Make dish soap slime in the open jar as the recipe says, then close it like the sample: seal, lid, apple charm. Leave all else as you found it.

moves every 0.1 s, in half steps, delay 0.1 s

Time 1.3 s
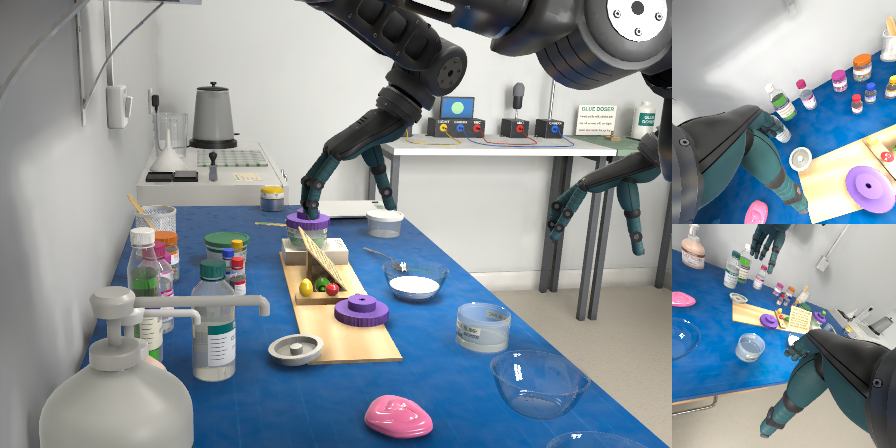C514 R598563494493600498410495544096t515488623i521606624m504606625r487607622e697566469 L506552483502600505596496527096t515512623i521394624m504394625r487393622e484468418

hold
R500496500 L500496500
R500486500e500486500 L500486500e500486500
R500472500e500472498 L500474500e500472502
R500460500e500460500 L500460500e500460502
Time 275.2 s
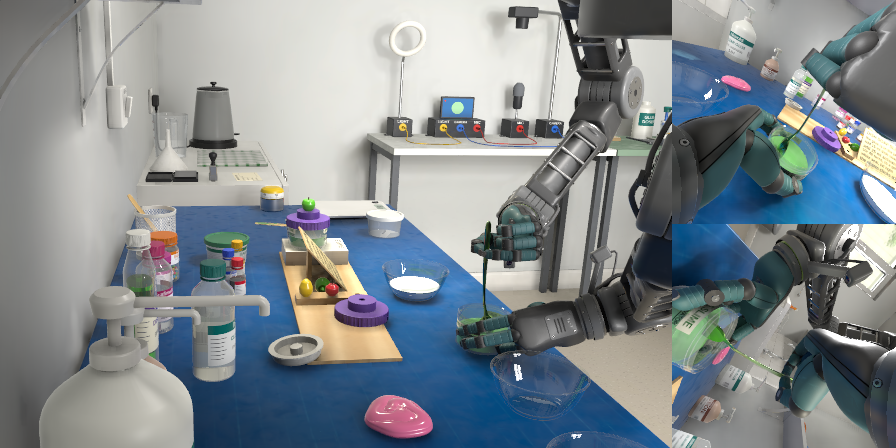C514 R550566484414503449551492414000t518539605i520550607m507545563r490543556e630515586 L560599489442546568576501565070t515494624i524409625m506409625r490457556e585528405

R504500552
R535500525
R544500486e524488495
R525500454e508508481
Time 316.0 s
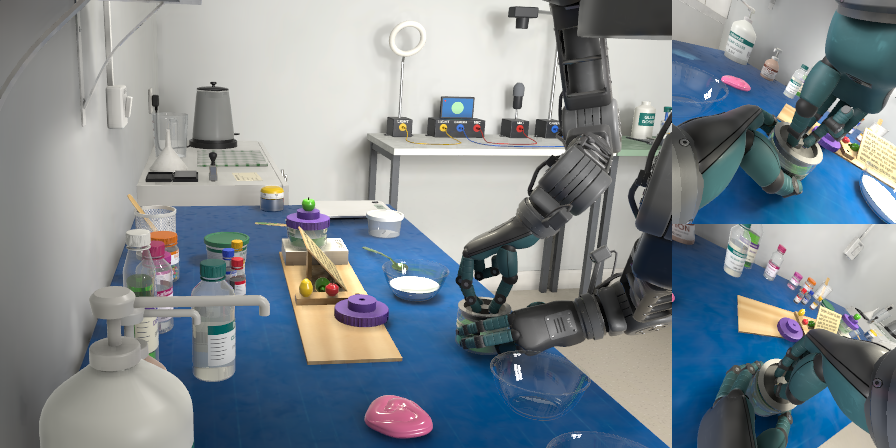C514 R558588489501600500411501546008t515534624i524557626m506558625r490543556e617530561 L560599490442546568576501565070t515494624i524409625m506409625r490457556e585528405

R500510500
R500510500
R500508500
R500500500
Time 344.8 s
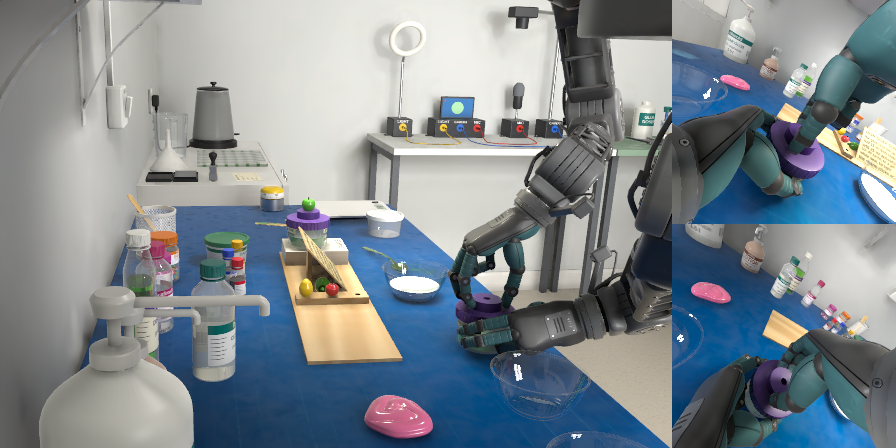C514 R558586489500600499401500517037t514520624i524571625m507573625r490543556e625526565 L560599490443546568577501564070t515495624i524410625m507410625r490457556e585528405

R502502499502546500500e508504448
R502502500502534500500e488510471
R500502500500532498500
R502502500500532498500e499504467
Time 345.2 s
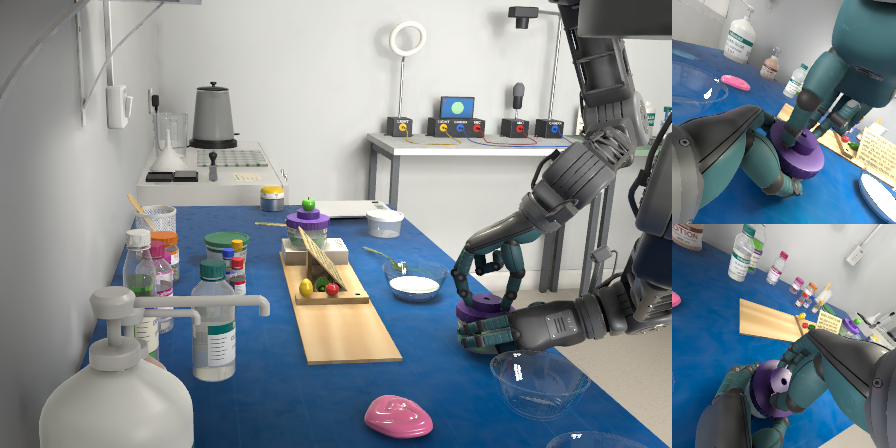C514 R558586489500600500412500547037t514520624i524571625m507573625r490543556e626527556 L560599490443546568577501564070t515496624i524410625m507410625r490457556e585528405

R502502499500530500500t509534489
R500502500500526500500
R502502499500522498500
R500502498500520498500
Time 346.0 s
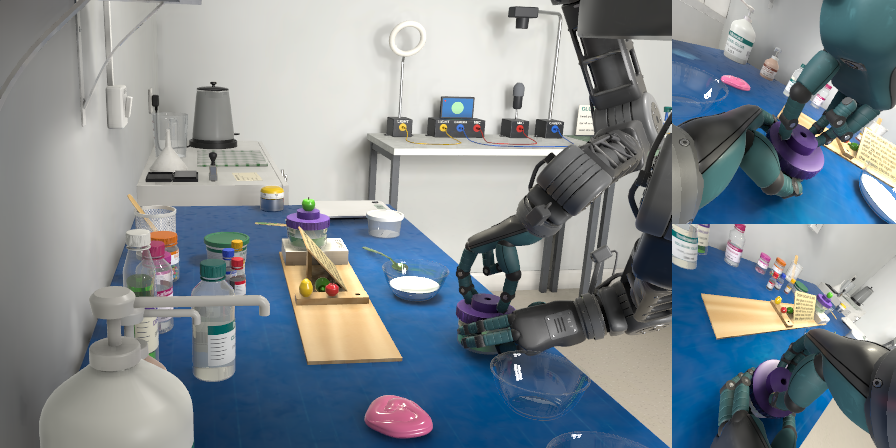C514 R558586489500600499433500574037t516520624i524571625m507572625r490543556e626528546 L561599490443546568577501564070t515496624i524410625m507410625r490457556e585528405

hold
hold
hold
hold
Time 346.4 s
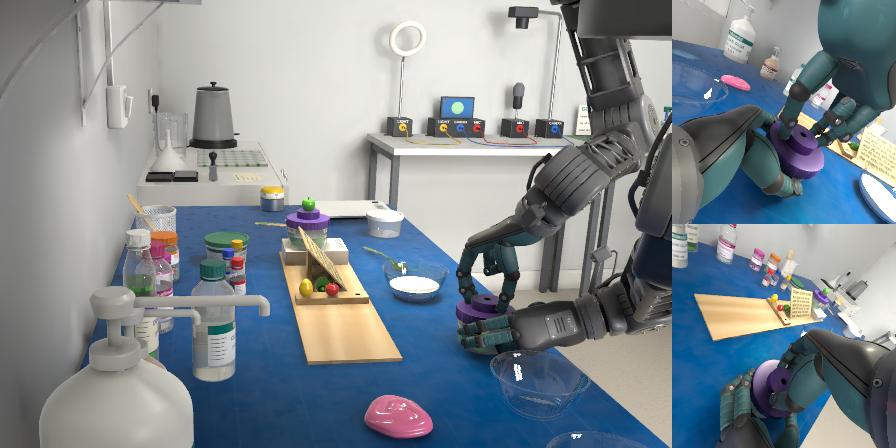C514 R558586489500600499434500575037t516520624i524571625m507572625r490543556e626528546 L561599490443546568577501564070t515496624i524410625m507410625r490457556e585528405

hold
hold
hold
hold
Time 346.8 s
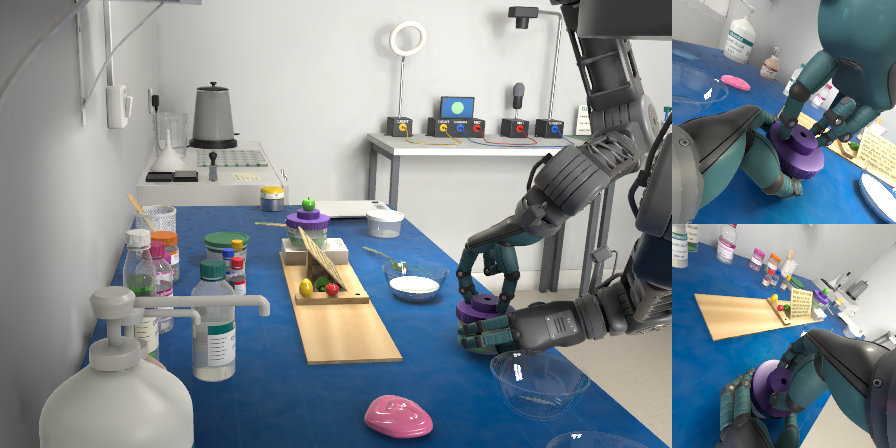C514 R558586489500600499434500575037t516520624i524571625m507572625r490543556e626528546 L560599490443546568577501564070t515496624i524410625m507410625r490457556e585528405

hold
hold
hold
hold
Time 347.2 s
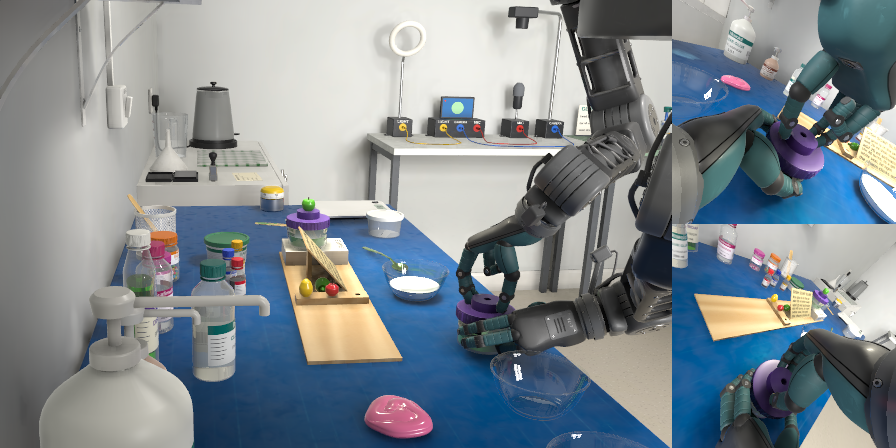C514 R558586489500600499434500575037t516520624i524571625m507572625r490543556e626528546 L560599490443546568577501564070t515496624i524410625m507410625r490457556e585528405

hold
Rt507532490i497483495
Rt503516497i499492499m499492498
Rt500499500i500501500m500500501
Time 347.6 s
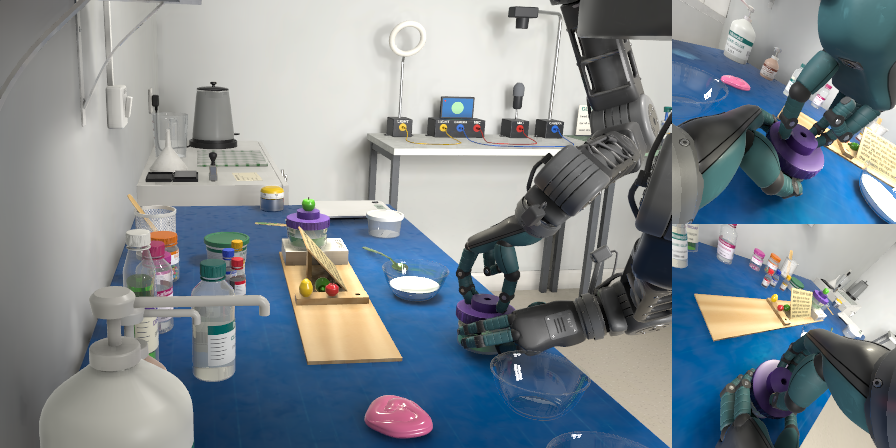C514 R558586489500600499434500575037t516520624i524571625m507572625r490543556e626528546 L560599490443546568577501564070t515496624i524410625m507410625r490457556e585528405

Rt500498500i500502500m500502500
Rt501496500i500504500m500504500
Rt501490500i500510500m500511500r500499503
Rt500492500i499512500m500511500r500499505
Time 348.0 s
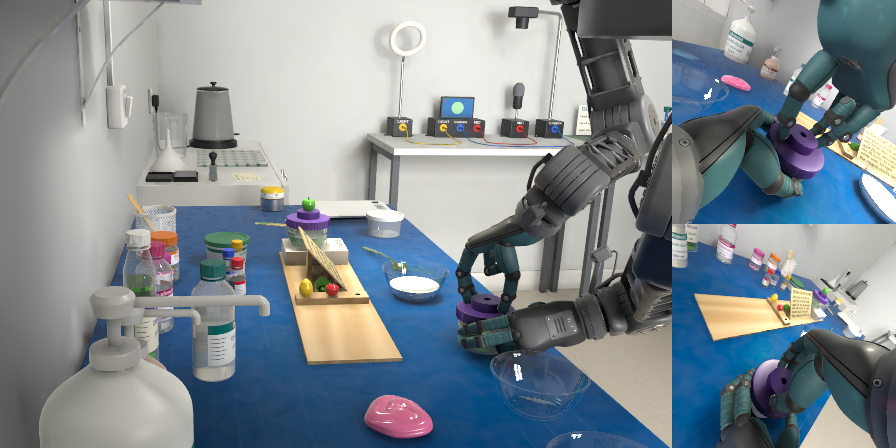C514 R558586489500600499434500575042t515517625i524574625m507575625r490543556e626528546 L561599490442546568577501564070t515496624i524410625m507410625r490457556e585528405

Ri499511499m500510499r500499505
Ri499507499m500507499r500499505
R500500500500486500500t500501500i500502500m499504500r500499505
R500498500500466500500i500497501m499498501r500498504
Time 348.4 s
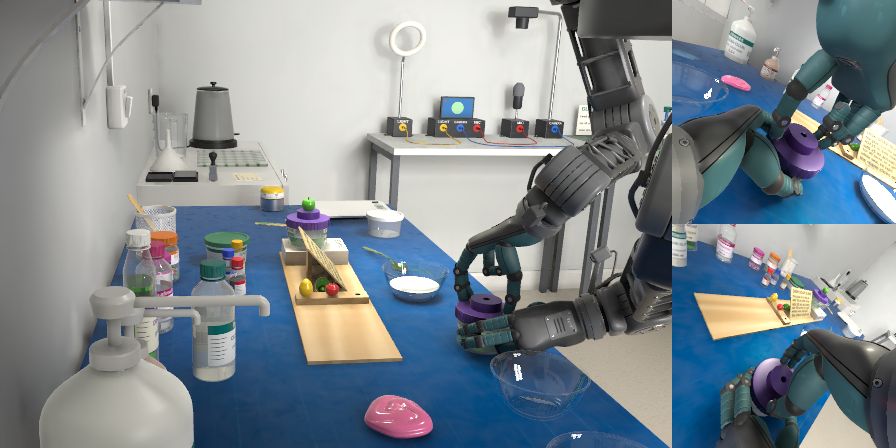C514 R558586489500600499434501575063t515509625i523587625m507588624r490542563e626528547 L560599490442546568576501565070t515495624i524410625m507410625r490457556e585528405

R500498502500442500500t500512499i500493500m500494500r500499502
R500498502500422500500t501524497i500487500m500488499r500500498
R502500500500412500500t502534492i499483498m500484497r500500497e459498607
R500500500500410500500t499491500i501503500m500501500r500500501
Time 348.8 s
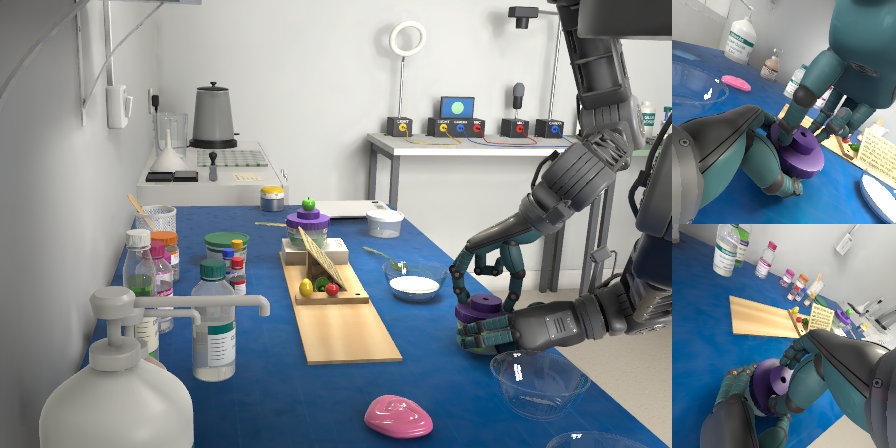C514 R558586489500600500411500546045t516520624i523580625m506582625r490540565e623528559 L560599490442546568576501565070t515495624i524410625m507410625r490457556e585528405

R498500501500410500500t498484501m500504501
R498500501499408498500t496482501i501506500m501506501e425482602
R500502502499408498500t498492500i500502500m500502500
R498500501498408500500t499500500i500501500
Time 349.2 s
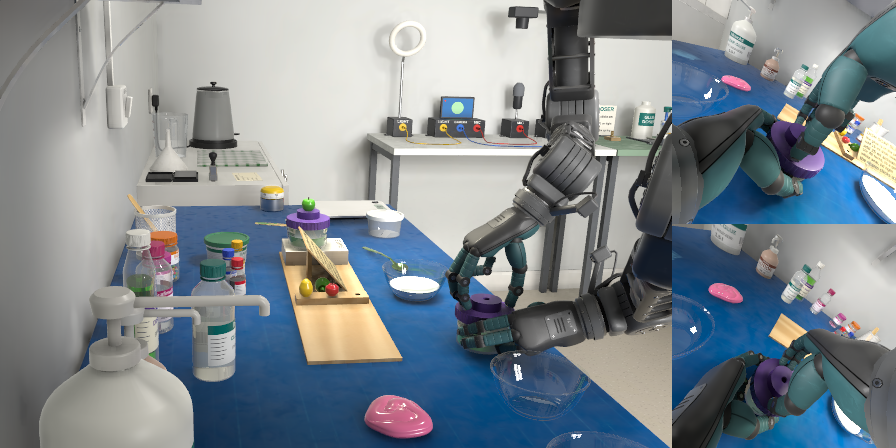C514 R558586489500600501404501473059t515509624i524583625m506583625r490540566e606525585 L561599490442546568576501565070t515495624i524410625m507410625r490457556e586528405

R500500502498410500500t500503500m500499500e395468572
R500502502500410498500
R498502501500410498500i500499500
R498500500499410498500
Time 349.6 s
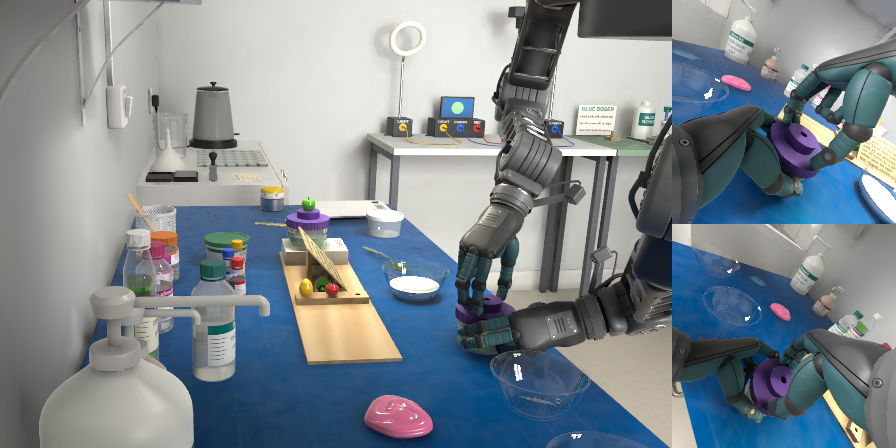C514 R558586489499600501440500420057t515511624i524583625m506582625r490540566e584518598 L560599490442545568576501565070t515495624i523410625m507410625r490457556e585528405

R498502501499410498500
R496502501500410498500
R496502501500410498500
R496502499501410496500i500499501
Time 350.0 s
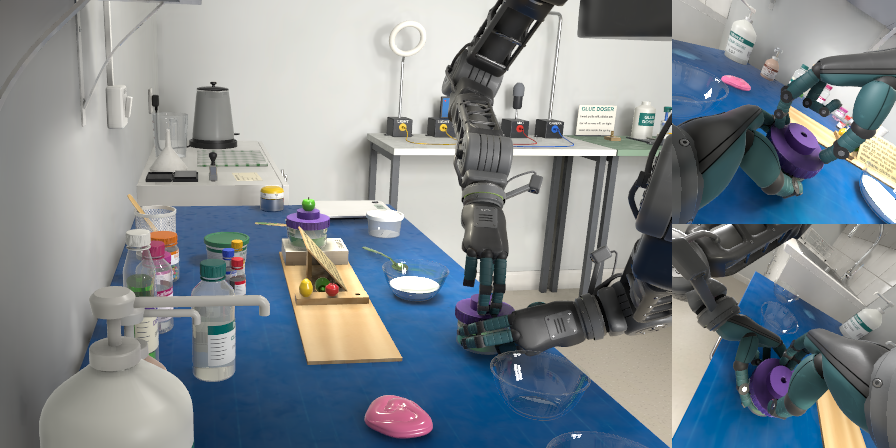C514 R558586489499600500501500400056t515511624i524583625m506582625r490540566e559508598 L560599490442545568576501565070t515495624i523410625m507410625r490457556e585528405

R498502500501410496500
R498502500502408499500m500501501
R500502500502408499500m500501500
R500502500502408499500
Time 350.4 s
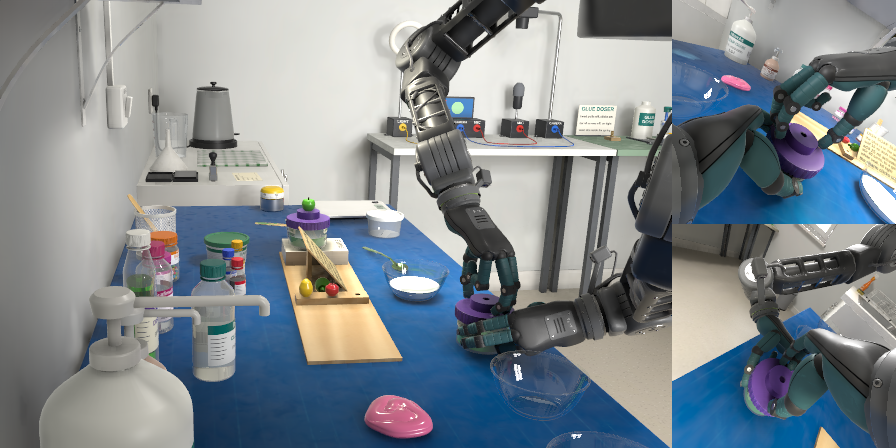C514 R558586489499600500562501422056t515511624i523583626m506582625r490540566e539501587 L560599490442545568576501565070t515495624i523410625m507410625r490457556e585528405

R502504500502406499500
R500502498502406500500
R500502500500408500500i501499499
R500502500502408500500
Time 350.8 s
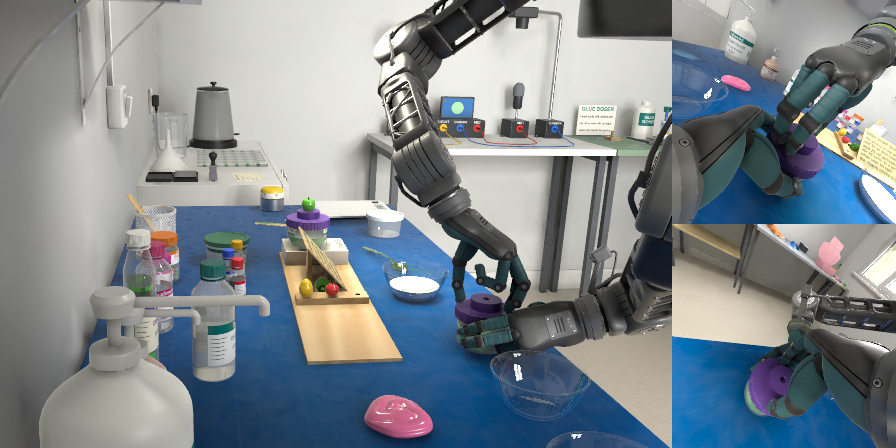C514 R558586489499600500597500477057t515511624i523582626m506583625r490540566e530501571 L560599490442545568576501565070t515495624i524410625m507410625r490457556e585528405

R500502500502408500500e472492407
R499502498500408500500
R499502498500410500500i500501500m500500501
R500500498502410500500
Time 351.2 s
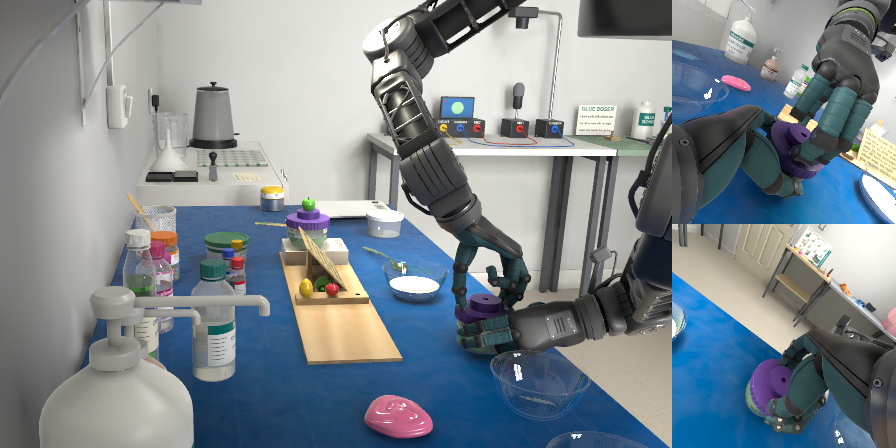C514 R558586489500600499594500534056t515511624i524581625m506582625r490540566e527500557 L560599490442545568576501565070t515495624i524410625m507410625r490457556e585528405

R500500498502418500500e491486426
R500502500500432500500
R500502502500456500500m501501500
hold
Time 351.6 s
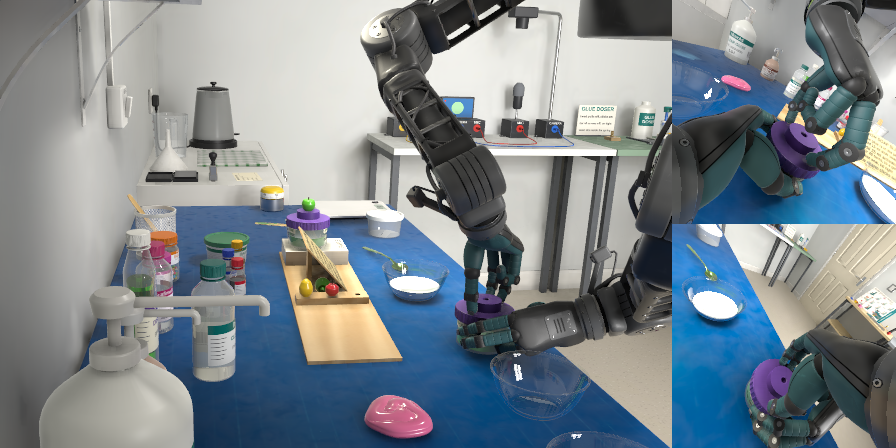C514 R558586489500600500556500583056t515511624i524582625m506582625r490540566e525497541 L560599490442545568576501565070t515495624i524410625m507410625r490457556e585528405

R500502500500496502500
Rt500501500
hold
R500502500500502500500
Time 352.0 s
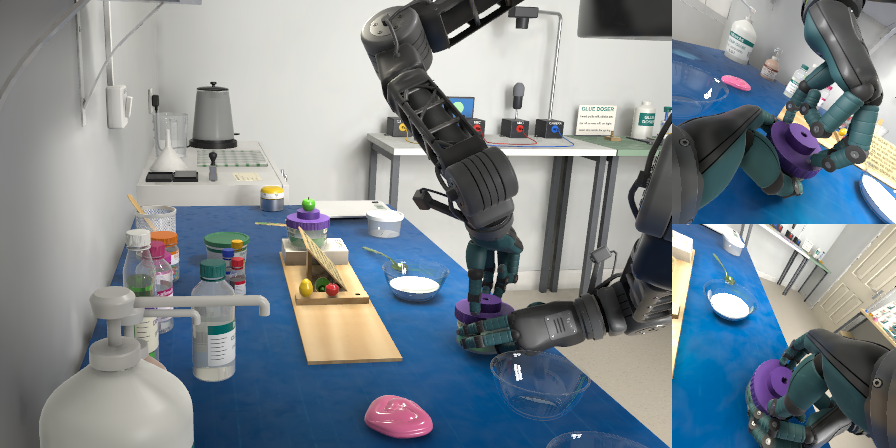C514 R558586489500600500552501585056t515511624i524582625m507582625r490540566e525497540 L560599490442545568576501565070t515495624i524410625m507410625r490457556e585528405

Rt499501500
hold
hold
hold
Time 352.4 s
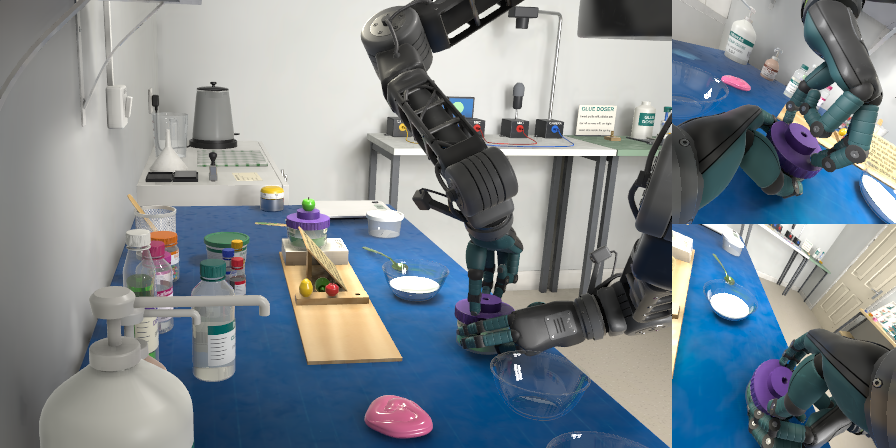C514 R558586489500600500552500585056t515511624i524582625m507582625r490540566e525497540 L560599490442545568576501565070t515495624i524410625m507410625r490457556e585528405

hold
Rt500505500i500495500m500495500
hold
Rt500505500i500495500
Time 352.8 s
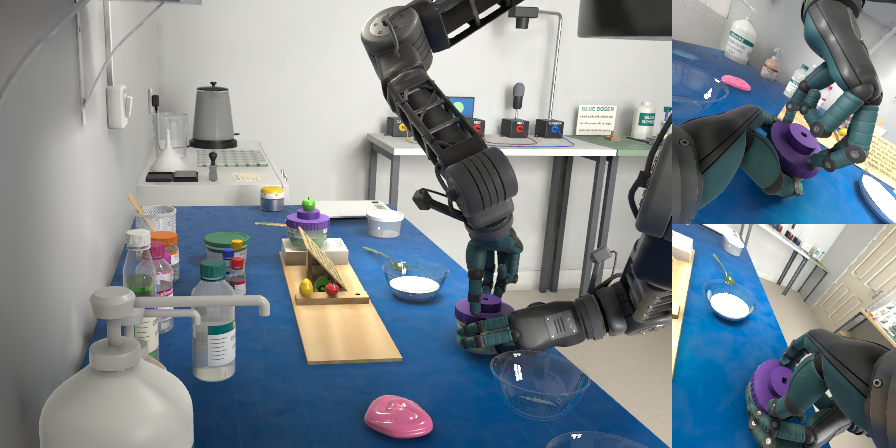C514 R558586489500600500552500585052t515512624i524580625m507581625r490540566e525497540 L560599490442545568576501565070t515495624i524410625m507410625r490457556e585528405

Rt500505500i500495500m500495500
Rm500495500
Rt500504500i500496500m500495500
Rt500505500i500499500m499500500
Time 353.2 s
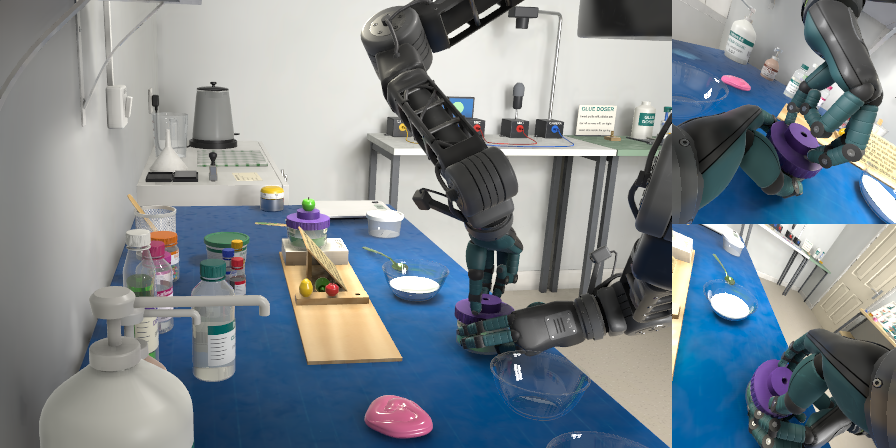C514 R558586489500600500552500585044t515516625i524574625m507576625r490540566e525497540 L560599490442545568576501565070t515495624i523410625m507410625r490457556e585528405

Ri500501500m500501500
Rt500505500
Rt500506500
hold
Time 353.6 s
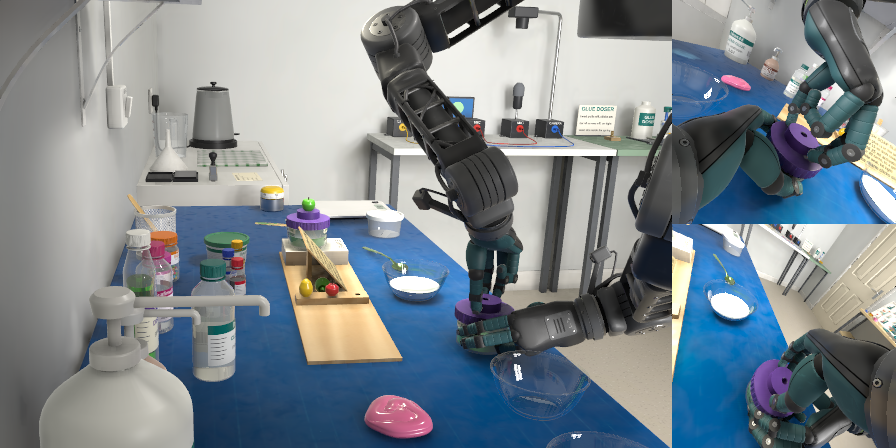C514 R558586489500600500552501585043t515518625i524575625m506577625r490540566e525497540 L560599490442545568576501565070t515495624i523410625m507410625r490457556e585528405

Rt500507499i499497500m500497500
R502502500t501519495i499490498m500490497r500500498
Rt503531490i498484497m499484495r500500497
Rt503534488i498483496m499483494
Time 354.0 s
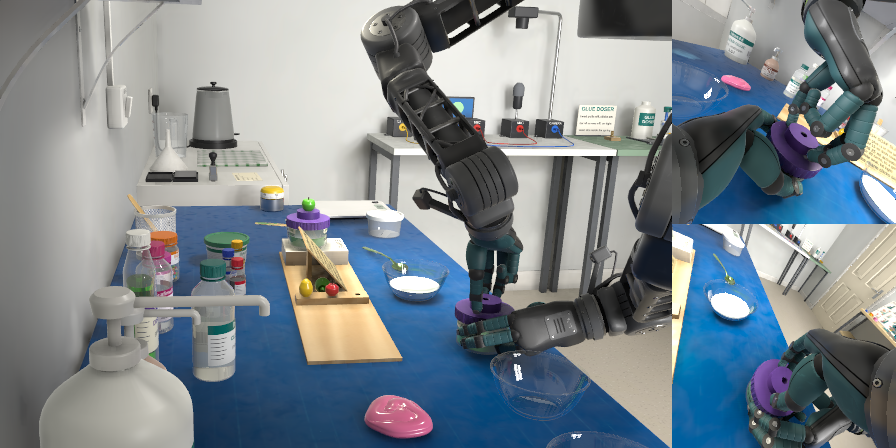C514 R558586489500600500552501585039t515521624i524574625m506576625r490540565e525497540 L560599490442545568576501565070t515495624i523410625m507410625r490457556e585528405

Ri498483496m499483495r500500497
Ri498483496m500482495r500500497
hold
Rr500500497
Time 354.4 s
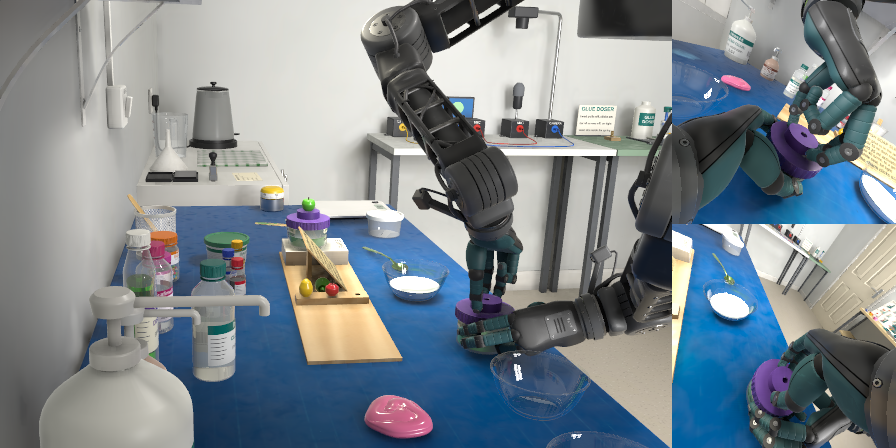C514 R558586489499600500553501585037t516522624i524573625m506575625r490540561e525497541 L560599490442545568576501565070t515495624i523410625m507410625r490457556e585528405

hold
hold
Rr500501498
hold
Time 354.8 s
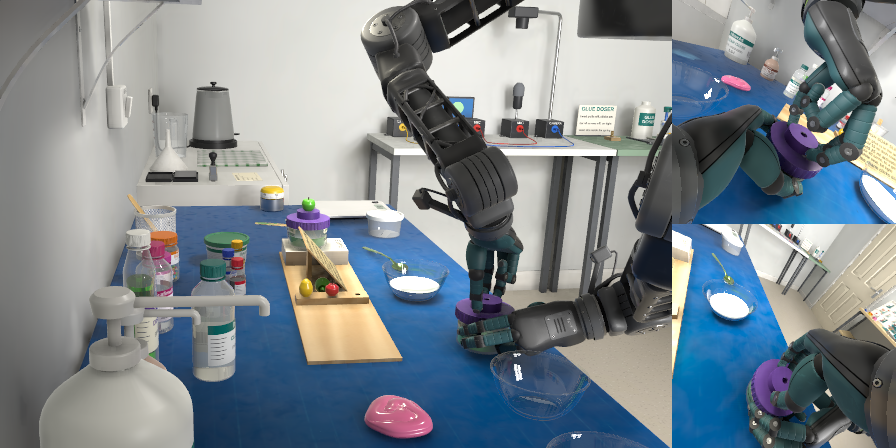C514 R558586489500600500553501585037t516522624i524573625m506575625r490541558e525497541 L560599490442545568576501565070t515496624i523410625m507410625r490457556e585528405

hold
Rt502533489r500501499
hold
hold
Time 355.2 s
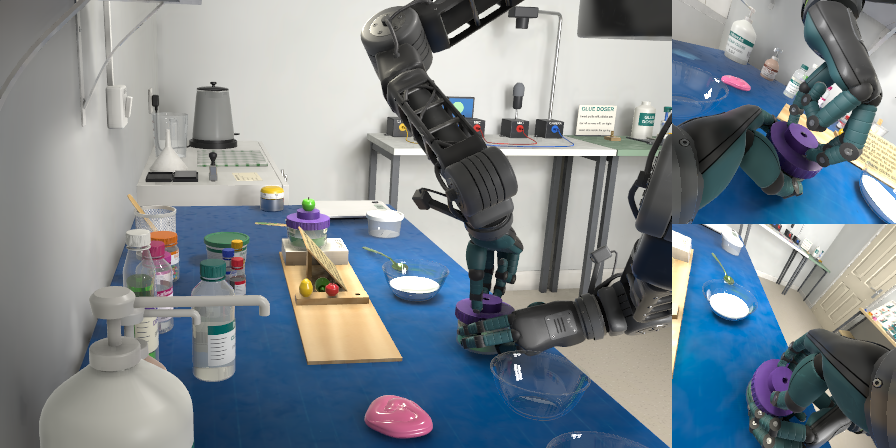C514 R558586489500600500553501585037t516522624i524573625m506575625r490542557e525497541 L560599490442545568576501565070t515496624i523410625m507410625r490457556e585528405

R502502500500522500500
R502502500500546500500
R501502502500570500500
R502502500500584500500e508510570
